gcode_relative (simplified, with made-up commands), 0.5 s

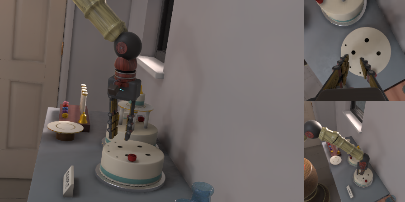R 471 -480 145, 10 8 -99, 63 -78 0, 35. Base. Camera -106 -1398 509, 58 78 -22, 81 -56 15

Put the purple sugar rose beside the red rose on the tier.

G91 G1 X8.2 Y118.0 Z-6.4 A0.1 B-0.3 C-13.0 S34.6
